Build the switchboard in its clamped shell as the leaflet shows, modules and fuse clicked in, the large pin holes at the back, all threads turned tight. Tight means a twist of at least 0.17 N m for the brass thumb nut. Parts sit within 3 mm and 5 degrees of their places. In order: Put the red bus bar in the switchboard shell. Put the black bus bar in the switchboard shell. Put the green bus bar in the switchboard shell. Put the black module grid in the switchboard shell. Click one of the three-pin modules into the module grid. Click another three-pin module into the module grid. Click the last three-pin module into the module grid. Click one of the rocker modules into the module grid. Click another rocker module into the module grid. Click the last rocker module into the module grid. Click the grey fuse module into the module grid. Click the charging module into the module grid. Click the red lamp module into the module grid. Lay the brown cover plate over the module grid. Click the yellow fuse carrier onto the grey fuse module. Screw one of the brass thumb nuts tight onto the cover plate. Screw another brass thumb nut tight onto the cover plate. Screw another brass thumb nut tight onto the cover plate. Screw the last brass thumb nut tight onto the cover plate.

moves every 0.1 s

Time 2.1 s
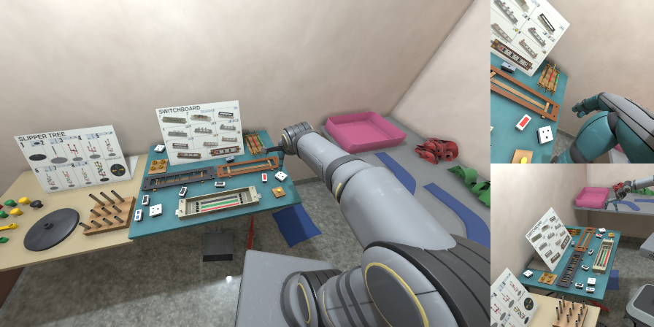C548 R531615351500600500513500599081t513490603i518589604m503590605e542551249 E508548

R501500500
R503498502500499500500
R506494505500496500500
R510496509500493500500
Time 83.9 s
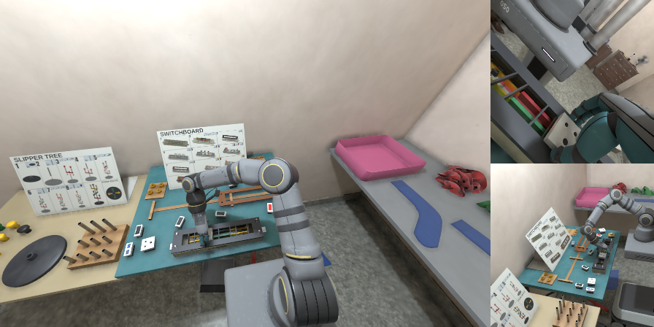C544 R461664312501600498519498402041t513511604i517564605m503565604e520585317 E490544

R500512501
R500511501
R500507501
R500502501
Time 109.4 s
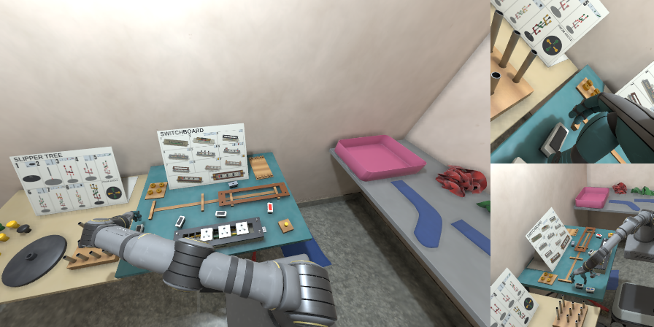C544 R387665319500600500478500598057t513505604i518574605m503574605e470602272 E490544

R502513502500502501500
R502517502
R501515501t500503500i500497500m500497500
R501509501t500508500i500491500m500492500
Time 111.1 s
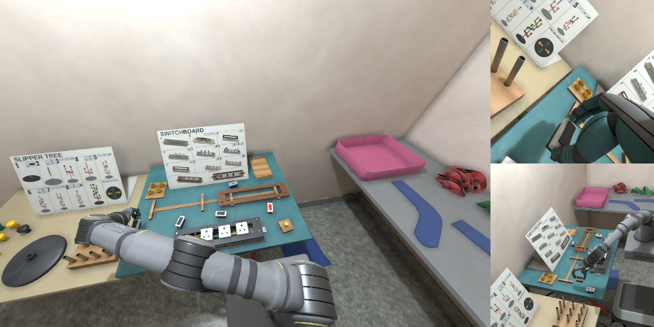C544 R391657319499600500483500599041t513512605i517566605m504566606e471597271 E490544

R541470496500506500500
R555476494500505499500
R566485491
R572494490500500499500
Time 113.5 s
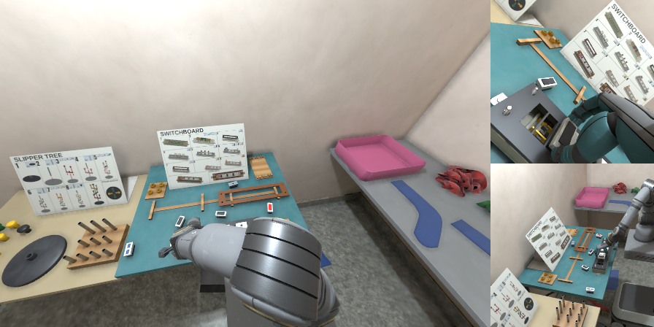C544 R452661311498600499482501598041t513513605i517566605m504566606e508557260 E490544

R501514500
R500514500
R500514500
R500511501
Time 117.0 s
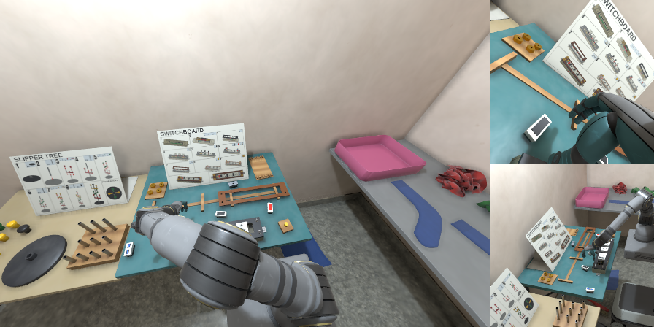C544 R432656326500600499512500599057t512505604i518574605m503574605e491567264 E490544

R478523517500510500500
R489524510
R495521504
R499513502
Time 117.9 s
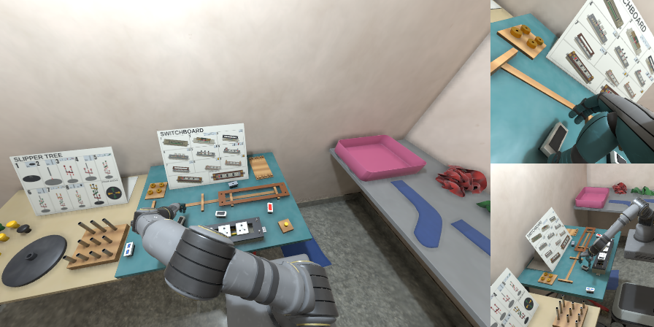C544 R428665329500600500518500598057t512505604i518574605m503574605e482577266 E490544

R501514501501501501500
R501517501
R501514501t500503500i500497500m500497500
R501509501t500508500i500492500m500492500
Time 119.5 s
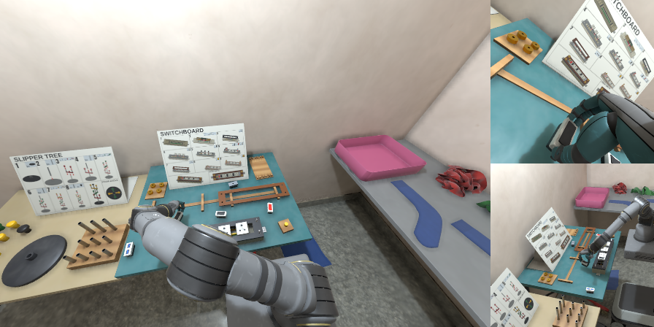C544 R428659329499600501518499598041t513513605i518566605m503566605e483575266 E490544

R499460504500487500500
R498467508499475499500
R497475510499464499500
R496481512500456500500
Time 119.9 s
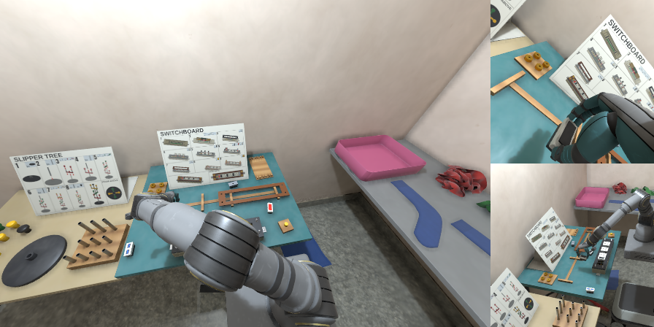C544 R427648332500600500488500599041t513513605i518566605m503567605e491568268 E490544

R497484513500452501500
R498485512500450501500
R500486510500450501500
R503488508500450501500
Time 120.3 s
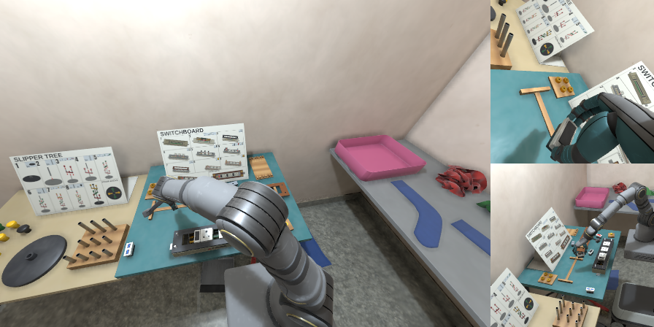C544 R426644335501600499435501576041t513513605i518566605m503567605e502562276 E490544

R507490505500450501500
R512492502500450501500
R516494497500450501500
R521497493499450502500
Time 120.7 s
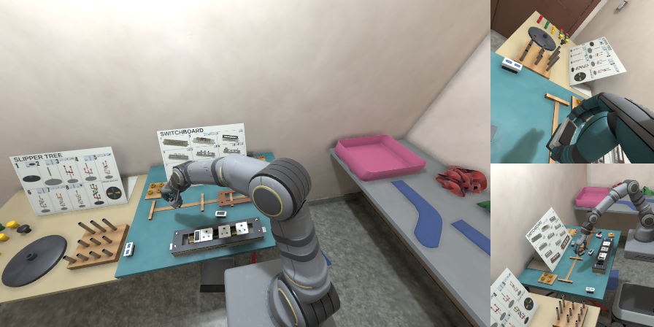C544 R430642335502600501404501527041t513513605i518566605m503567605e514562290 E490544

R525500489499450502500
R530503485498450502500
R534505482498450501500
R536507481498450500500
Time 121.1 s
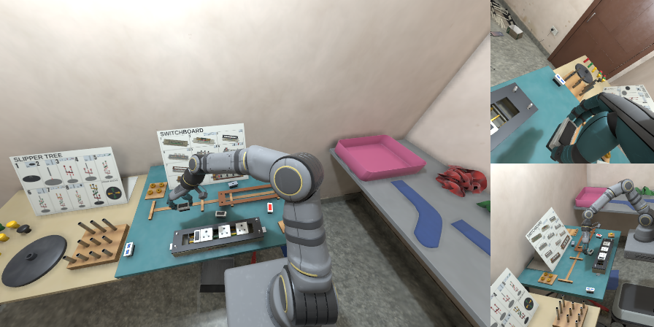C544 R440643330500600501405501470041t513513605i518566605m503567605e525566301 E490544

R537508480498450500500
R537509480498449500500
R537509480498449500500
R537509480499450500500
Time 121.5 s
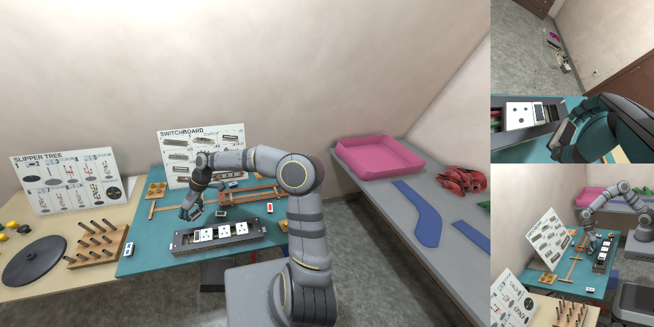C544 R452646324499600501438500422041t513513605i518566605m503567605e529571308 E490544

R537509480499450499500
R537509480499450499500
R536509480499452499500
R532509482499457499500
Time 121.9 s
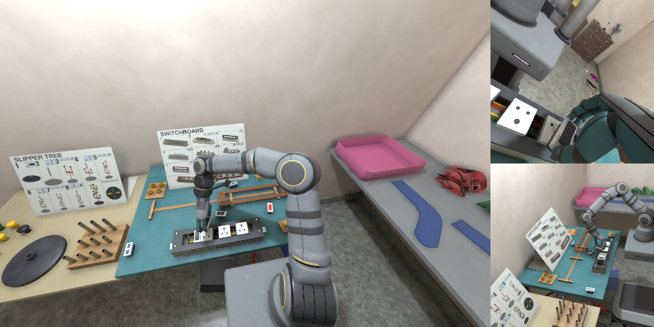C544 R464650317499600501490501400041t513513605i518566605m503567605e529574311 E490544

R526511485499464499500
R518515490499476498500
R510517495500486499500
R505513498
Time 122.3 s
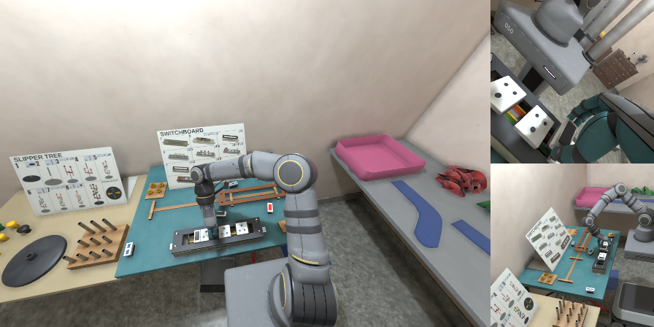C544 R469655314499600500518500402041t513513605i518566605m503567605e528576312 E490544

hold
R501502500
hold
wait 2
R500506500500501497500
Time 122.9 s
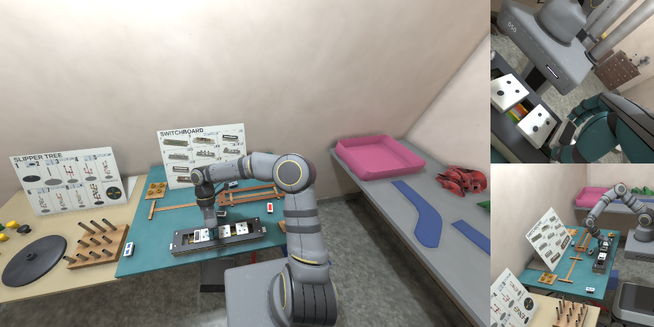C544 R470656314500600500519500402041t513513605i518566605m503567605e528577313 E490544

R500513500501501495500
R500517500
R500517500
R501515500
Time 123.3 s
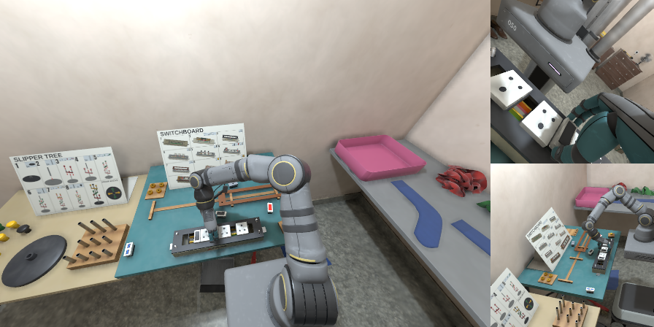C544 R470661314504600501518500402041t513513605i518566605m503567605e526579314 E490544

R501514500
R501514500
R501515500
hold
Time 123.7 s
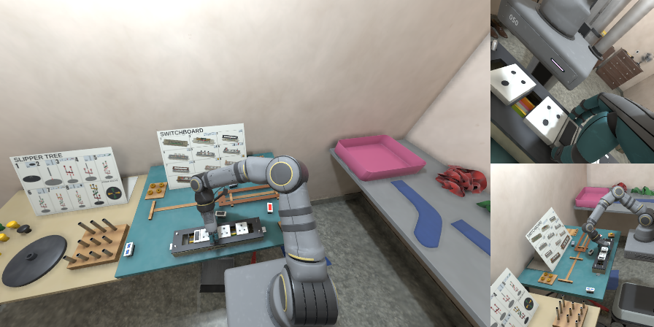C544 R469664314504600501518500402041t513513604i518566605m503566605e525581316 E490544

hold
R501503501
R501496501
R501495501
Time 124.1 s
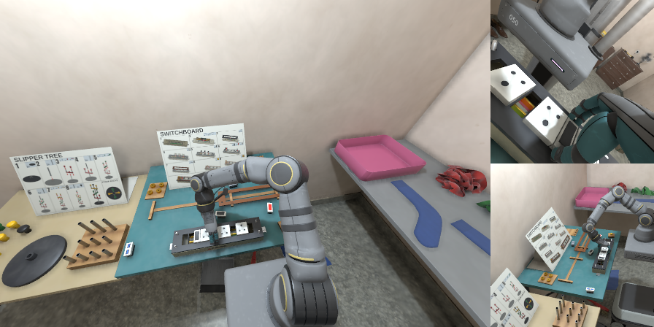C544 R469664314504600501518500402041t513512604i518565605m503566605e525580315 E490544

hold
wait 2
Rt501519497i499488498m500493499
Rt501500500i500499500m500499500
Rt500499500i500501500m500501500
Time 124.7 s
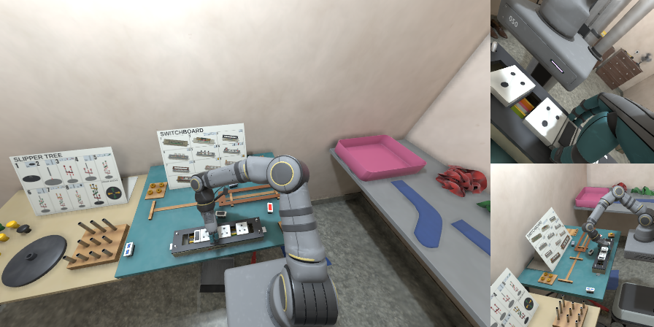C544 R470663314504600501518500402044t513511605i518567605m503567606e525580315 E490544

Rt500499500i500502500m500502500
Rt500499500i500502500m500502500
Rt500498500i500502500m500502500
Rt500493500i500507500m500507500
R500500500t500495500i500506500m500505500
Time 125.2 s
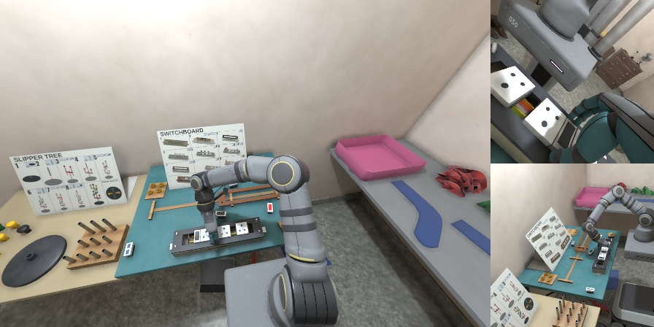C544 R470663314504600501518500402050t513508605i518570605m503571606e525580315 E490544

Rt500497500i500503500m500503500
Ri500499500m500499500
Rt500501500
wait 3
R501493501500501500500
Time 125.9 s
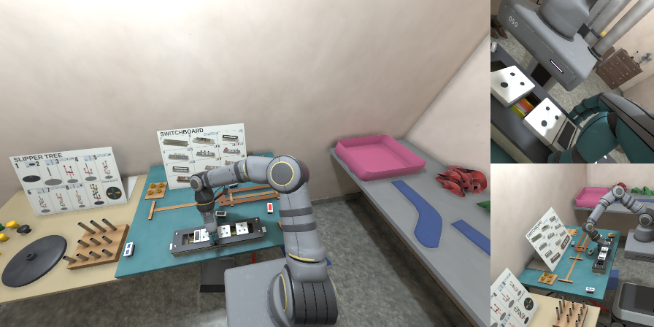C544 R470663314504600501518500402055t512506605i518573605m503573606e525580315 E490544

R501482502500503500500
R501476506500511500500t500499500i500501500m500502500
R502479511500522500500
R502487516499534501500
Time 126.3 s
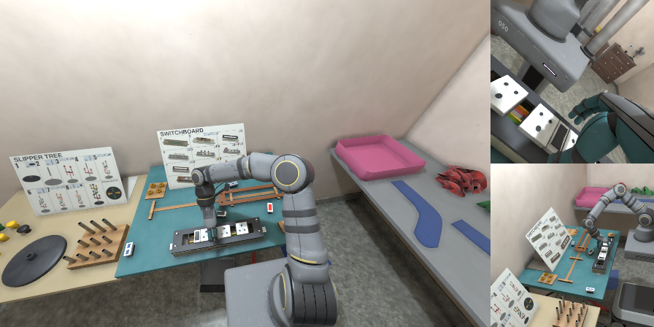C544 R470657315504600501507501400056t512505605i518573605m503574606e528577313 E490544

R502494520499542501500i500501500
R502497523500546501500
R502499524500548501500
R503500524501548501500
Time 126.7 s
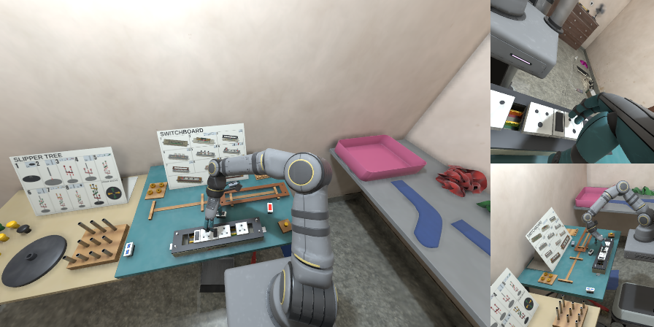C544 R470655322503600499457500410057t512505605i518574605m503574606e536573310 E490544

R503500523501548502500e516483481
R502499523501548502500
R502499523501548501500
R502500523501547501500
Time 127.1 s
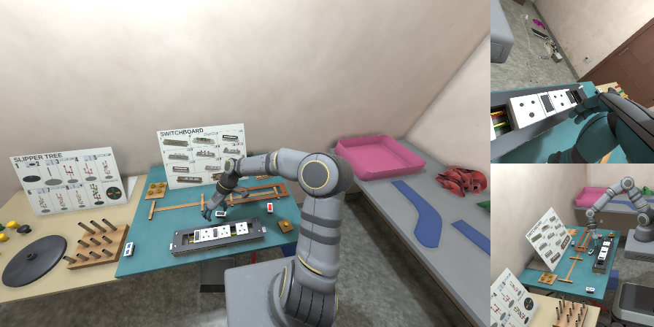C544 R470655330501600498415500448057t512505605i518574605m503574606e540567303 E490544

R503501523501546501500
R502507520501541501500
R502517515501531500500
R501525510501520500500
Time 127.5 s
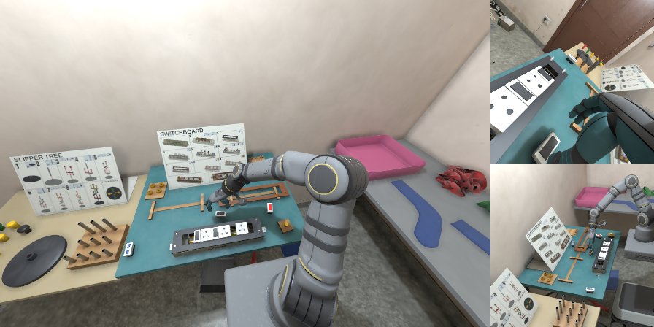C544 R471657337500600499400500494057t512505605i518574605m503574606e541564298 E490544

R501526505501510500500
R501520502
R500511500
hold
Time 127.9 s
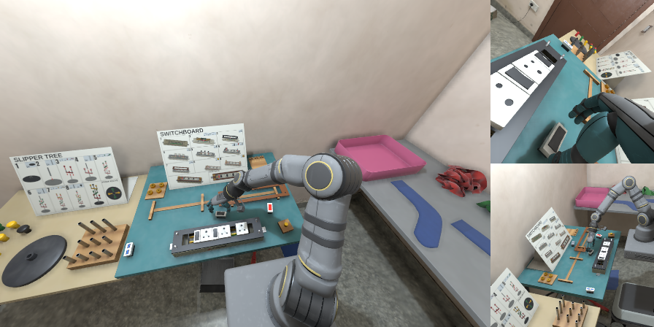C544 R471665338500600500400500503057t512505605i518574605m503574606e542566302 E490544

R500501500
hold
hold
R500507500500501500500t500502500i500499500m500499500
R500513500t501508500i500495500m501497499
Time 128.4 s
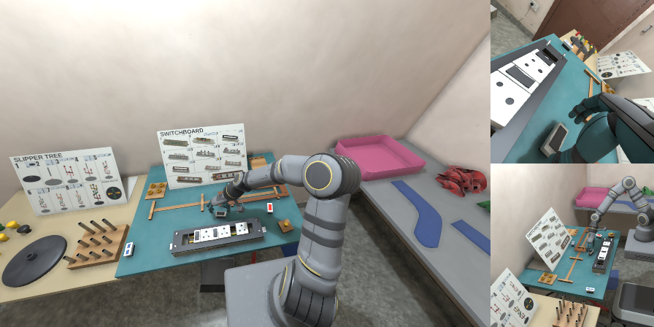C544 R471666338500600500400500503057t512505605i518574605m503574606e542567302 E490544

R501516500t500503500i500498500m500499500
R501514500i500498500m500498500
R501509500t500504500i500495500m500493500
Rt500510500i500489500m500488500
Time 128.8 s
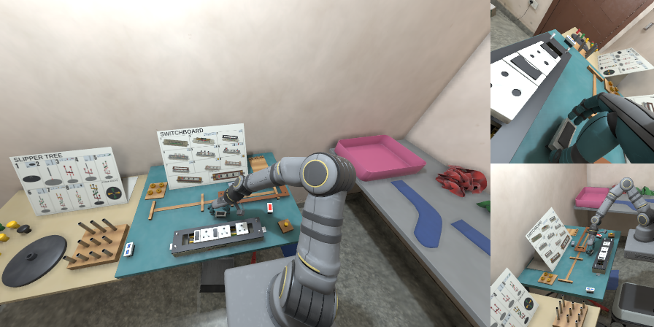C544 R471671338500600500400500504049t513509605i518570605m503571605e542570305 E490544

Ri500489500m500488500
Rt500509499i500496499m500499499
Rt502523495i499489498m500497498
Rt503536489i499481495m501493497
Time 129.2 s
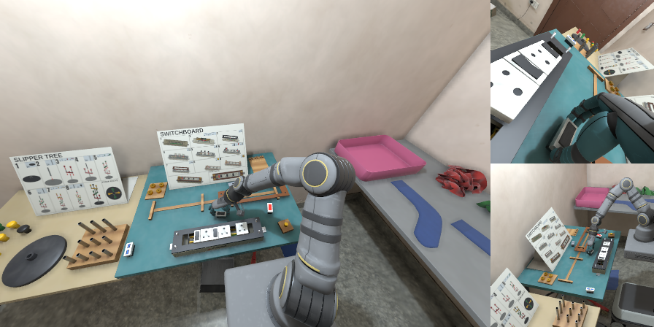C544 R471671338500600500400500504043t513512605i518567605m503567605e542570306 E490544

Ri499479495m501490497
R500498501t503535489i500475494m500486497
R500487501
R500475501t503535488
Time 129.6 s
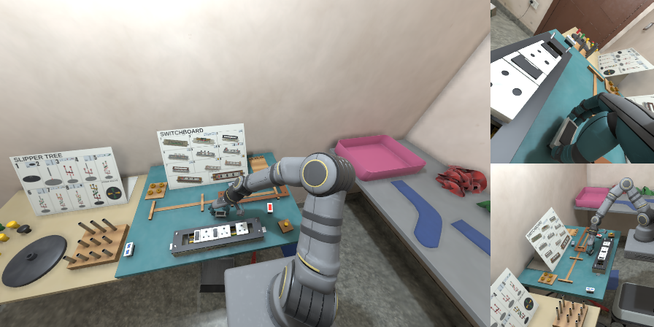C544 R471670338500600500400500504041t513513605i518566605m503567605e542569305 E490544

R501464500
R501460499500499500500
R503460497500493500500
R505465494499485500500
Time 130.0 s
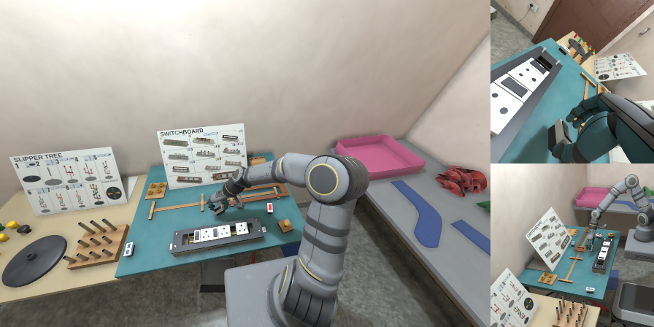C544 R471657338500600501400500502014t514531601i518553603m503560604e541563296 E490544

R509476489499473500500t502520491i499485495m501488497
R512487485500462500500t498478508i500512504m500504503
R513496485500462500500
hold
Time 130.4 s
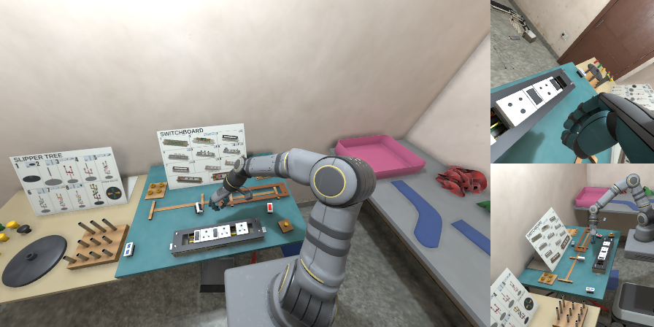C544 R474651333500600501406500466014t513529603i518554605m503556605e543563296 E490544

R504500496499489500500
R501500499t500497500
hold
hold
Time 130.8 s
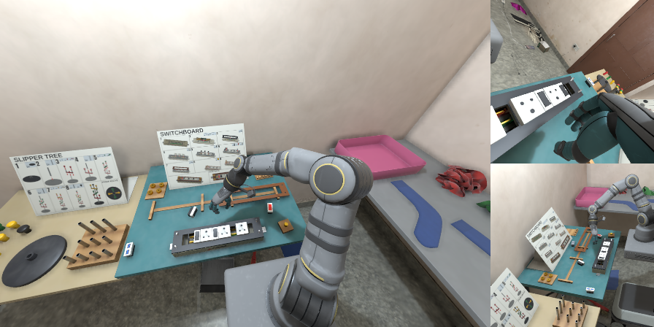C544 R475651332500600500410500457027t513520605i518559605m503559605e544564298 E490544

R495496501503496502500t500497500i500502500m500502500
R488494503507490504500t500492500i500508500m500508500
R477499506512481508500t500486500i500513500m500513500
R467508508517474512500t500486500i500513500m500513500
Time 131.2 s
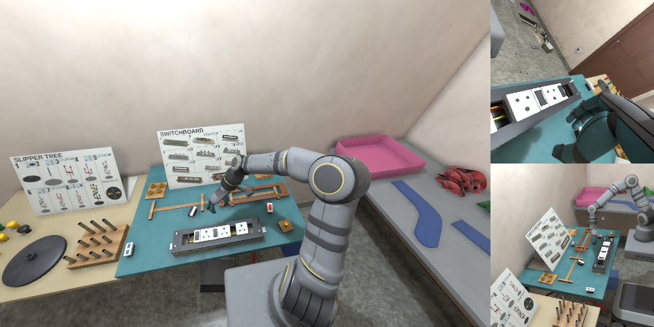C544 R471650333496600506415500448040t513514605i518566606m503566606e543565299 E490544

R459515511520467517500
R455519512521464521500
R453521514520462524500
R453522514517462526500
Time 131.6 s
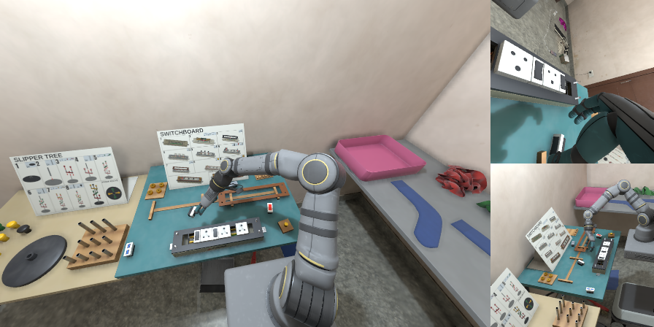C544 R456656338468592521443499418058t513504604i518574606m503574606e543577312 E490544

R458520514513466525500
R465520512510471522500
R477521508506481515500
R487522505503489509500
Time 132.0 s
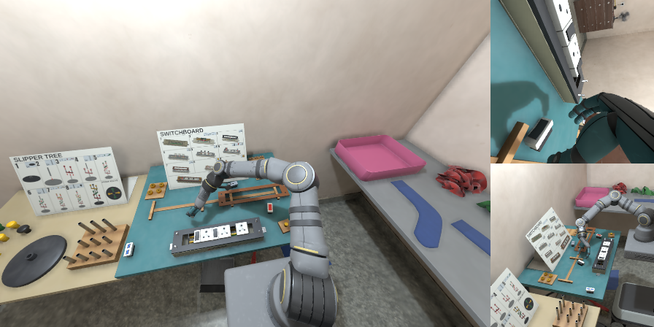C544 R442662341438577515476500403058t513504604i518574606m503574606e538596323 E490544

R495516502
hold
hold
hold
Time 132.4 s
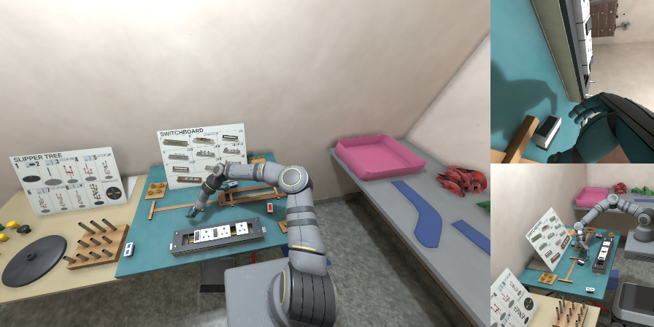C544 R440667342435575513480500402058t513504604i518574606m503574606e536601325 E490544

hold
R501504500
R501509500501500501500
R500513500
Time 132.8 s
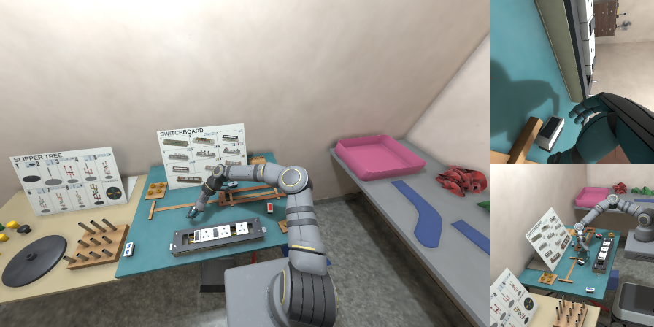C544 R440669342435575513480500402058t513504604i518574606m503574606e536601325 E490544

R500514500
R500514500
R500513499500501501500t500503500i500498500m500497500
Rt500509500i500492500m500492500
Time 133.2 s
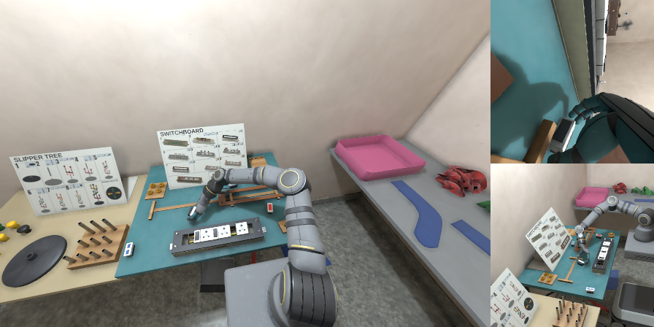C544 R440673342434574514479500402056t513505604i518573606m503573606e536604326 E490544

R501504499t500512500i500489500m500488500
R501501500t500512500i500489500m500488500
Rt500502500i500499500m500499500
Rt501506499i500497499m500499499
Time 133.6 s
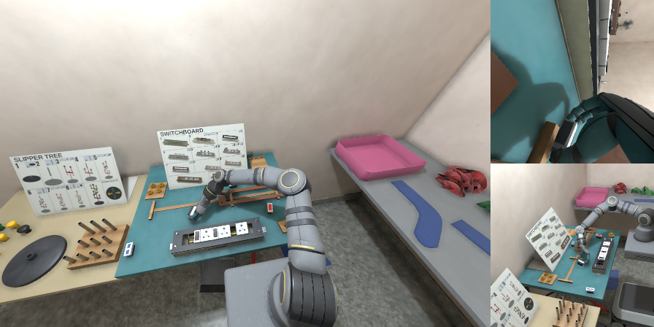C544 R440674341434574514479500402045t512510605i518567606m503567606e537605326 E490544

Rt501514498i500493499m501496498
Rt502520497i499488498m501493498
R500498500
R500490500t501520496i499487498m500491498
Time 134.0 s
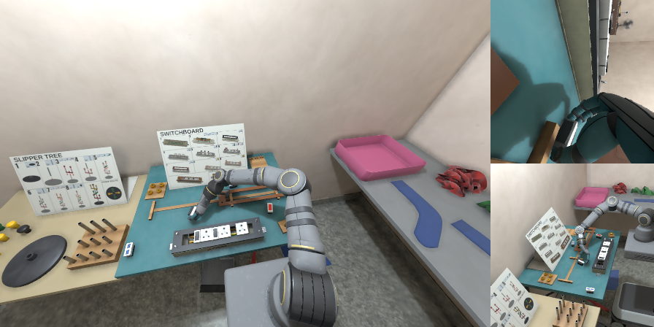C544 R440674342434574514479500402042t513512605i517566605m504567605e537605326 E490544

R500481500i500487498
R501474500
R501470500500500499500
R500467499499502497500
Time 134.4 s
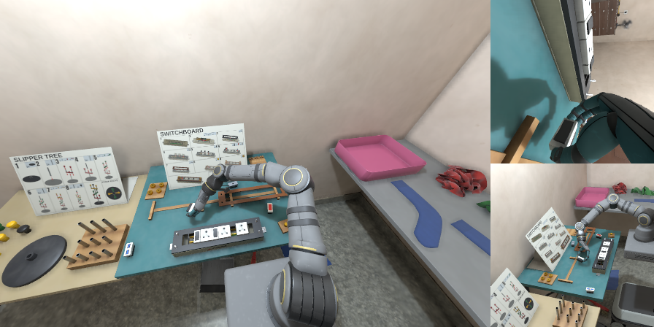C544 R440665342435574514479500402042t513512604i518566605m503566605e537600325 E490544

R499466498498506493500
R497472497495515484500
R496482496491523476500
R495488495486529471500
